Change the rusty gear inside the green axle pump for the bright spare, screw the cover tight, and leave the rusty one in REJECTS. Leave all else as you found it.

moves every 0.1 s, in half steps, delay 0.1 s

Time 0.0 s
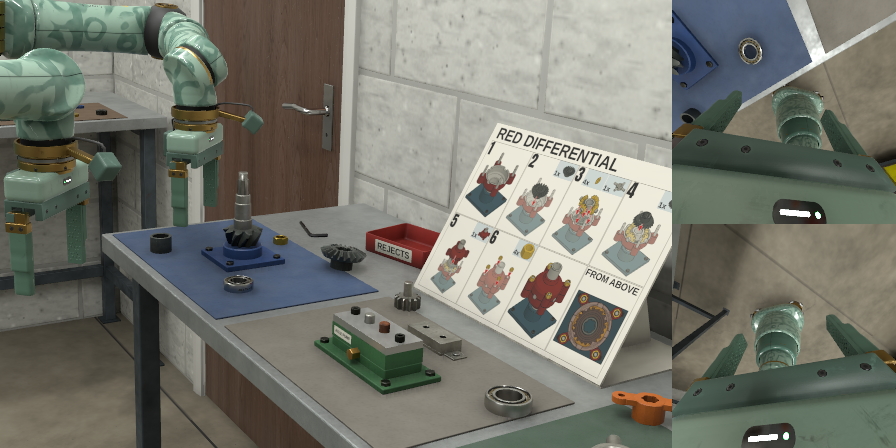C516 R421599526501600500476500403110e386535464 L452602610500600500477500403110e429541679

hold
L500498500
B502500501
B505499502
L500500500 B507499502
B509499503
B511498504
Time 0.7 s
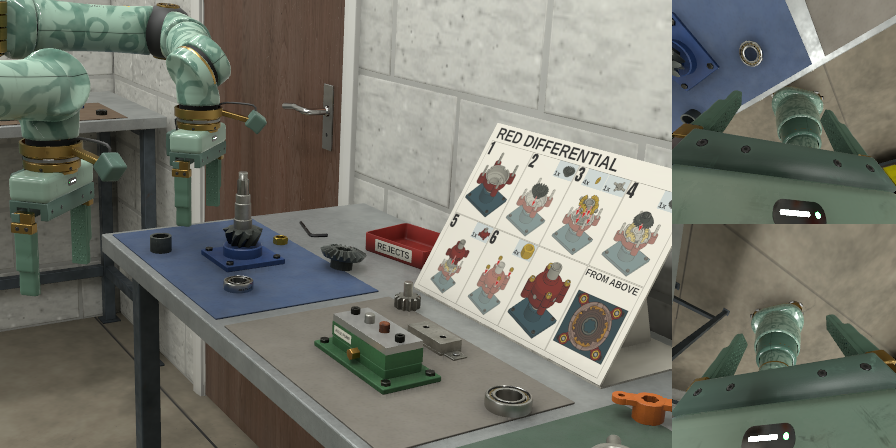C516 R423599526501600500477500403110e388535464 L453602610500600500477500403110e430540678

B512498505
R498498499 B514498505
B517497506
B519497507
B520497507
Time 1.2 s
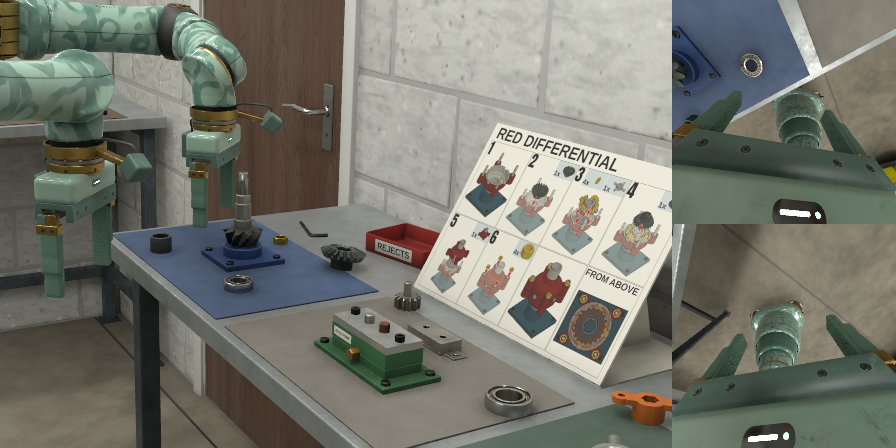C516 R430599525501600500479500402110e397534462 L459602610500600500479500402110e435540677

B521496507
B523496508
B524496509
B526496510
B527496510
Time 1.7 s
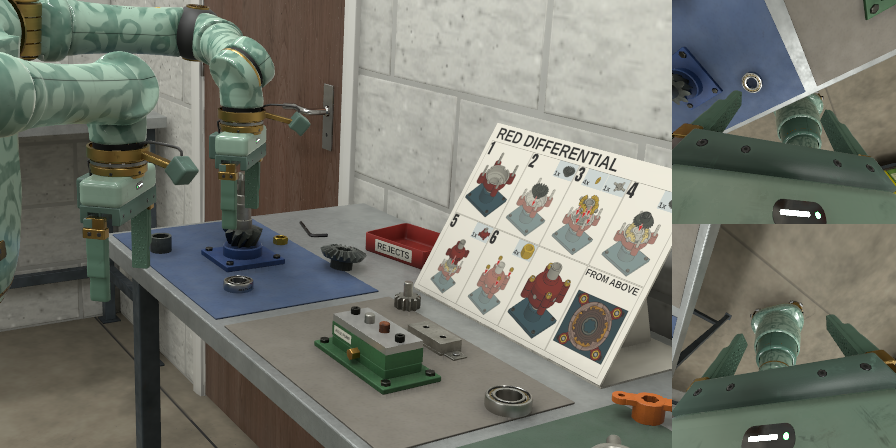C516 R443599523501600500482500402110e412534459 L470602609500600500482500402110e444540675

R500500500 B527496510
B527496510
B528496510
B529496510
B529495510
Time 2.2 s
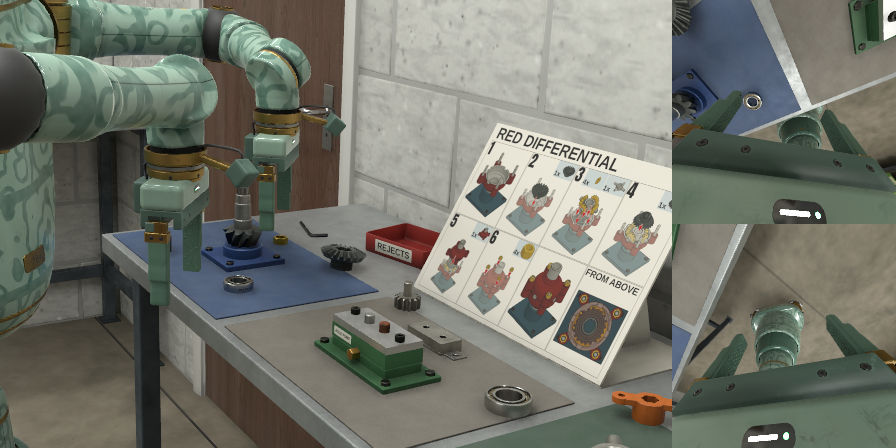C516 R459599522501600500485500401110e431535457 L483602608500600500486500401110e454540674

B529495510
B528496510
B527496510
B527496510
B527496510
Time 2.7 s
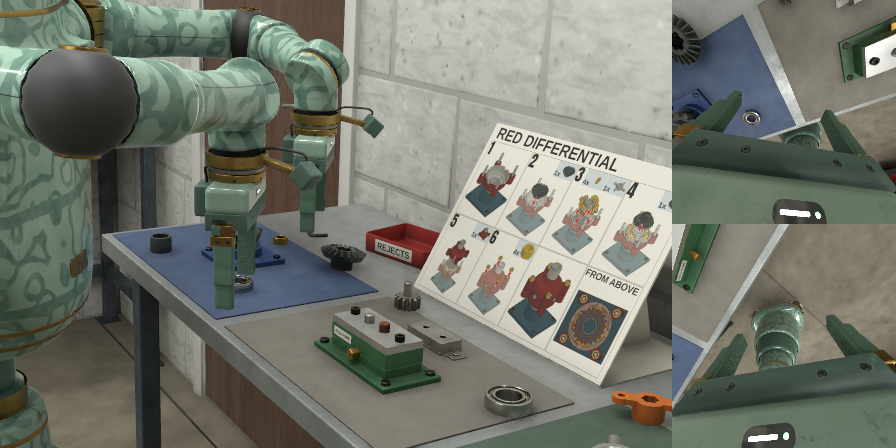C516 R477599521501600500489500401110e450535455 L496602608500600500490500401110e465540673

B526496510
B525496509
B523496508
B522496508
B521497508
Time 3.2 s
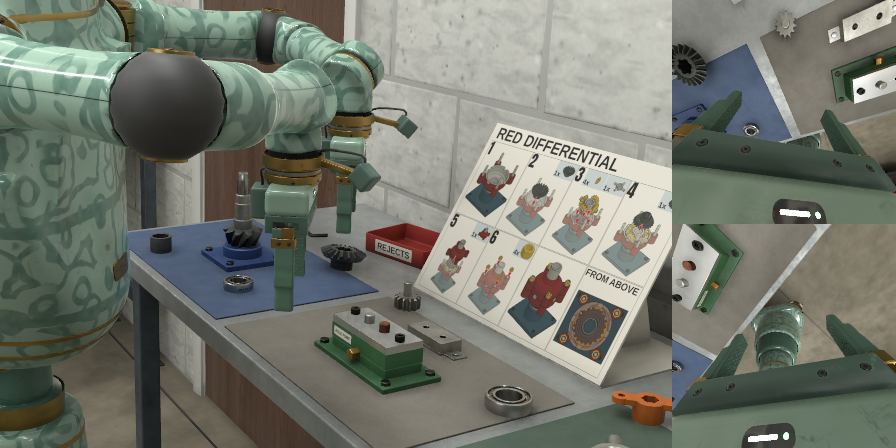C516 R492599520500600500493500400110e468535453 L509602609500600500493500400110e475540672

B520497507
B518497506
B516497506
B514498505
B512498504
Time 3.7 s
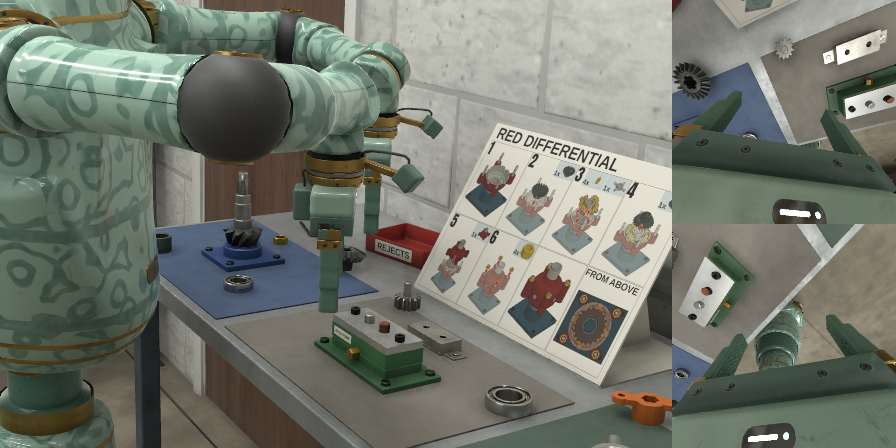C516 R503599520500600500495500400110e481535453 L518602609500600500496500400110e482540672

B510499504
B508499503
B506499502
hold
hold
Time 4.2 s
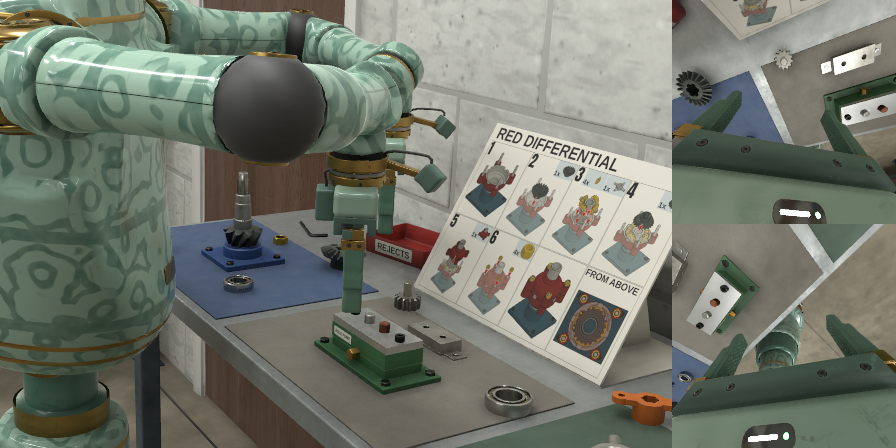C516 R509599521500600500497500400110e487535453 L522602610500600500497500400110e486540672

hold
hold
hold
hold
hold
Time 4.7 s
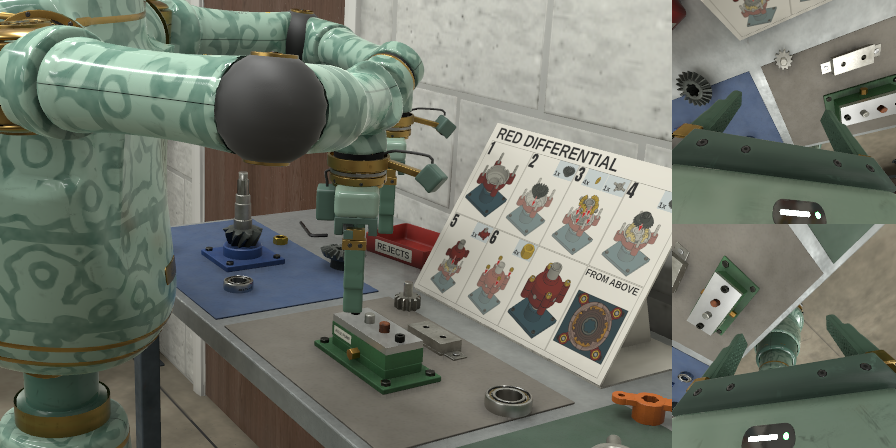C516 R509599521501600500497500400110e487535453 L522602609500600500497500400110e486540672

L496498499497498501500
L493498497497496503500
L489498496494494504500
L485498494491492507500e492496510
L481498493488490508500e489494513
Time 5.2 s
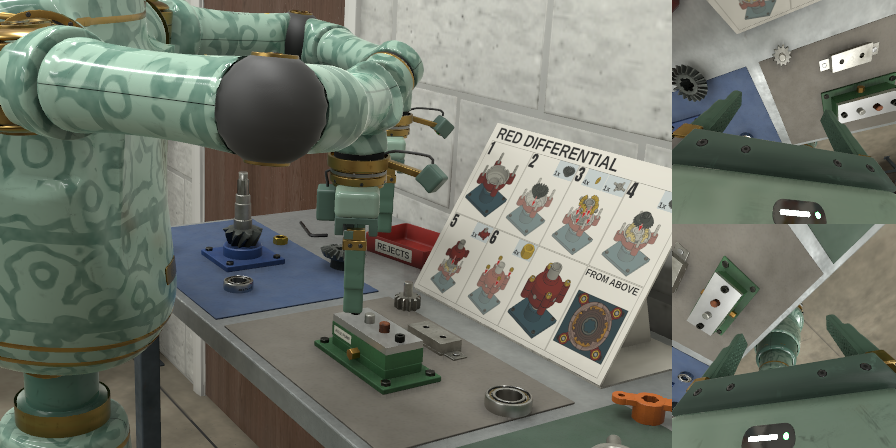C516 R509599521501600500497500400110e487535453 L520602609497600496501496400110e486541672

L476496489485488511500e486498514
L473492486482484514500e486494514
L472488483479480516500e483494517
L469484480477478517500e480498520
L468480477473474520500e477498521
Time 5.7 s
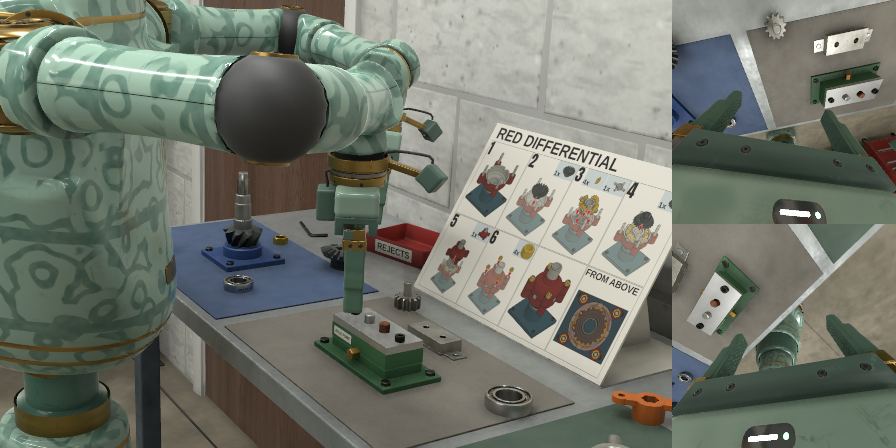C516 R509599521501600500497500400110e487534453 L514600605487597479517481403110e482540676

L468474473470470523500e474498522
L470466472469466525500e473496522
L473458470468462528500e467498526
L477450470465460531500e464494527
L482444470463456535500e466496523
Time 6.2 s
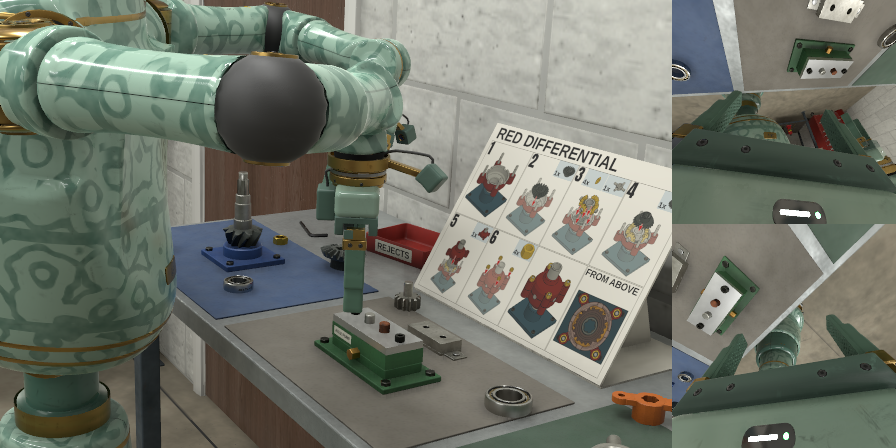C516 R509599521501600500497500400110e487534453 L506591597478582447552464423110e475539682

L492434471462452539500e460500526
L501426475458448542500e456500526
L511420483457444546500e454496525
L521414491457442550500e452496525
L533412502456440554500e451498522
